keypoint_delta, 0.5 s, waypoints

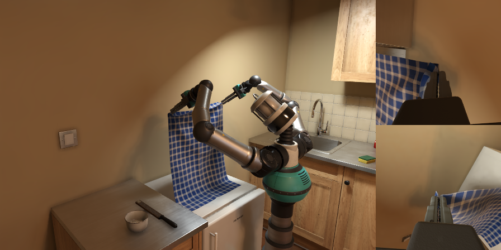R 221 265 1648, -74 58 34, 53 81 -25, 2. L -76 264 1359, -70 58 42, -51 -82 28, 2. Camera 779, 0 24 97, 100 0 0

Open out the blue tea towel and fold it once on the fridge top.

R409645593505505500500497502 L404642595508507503503499504
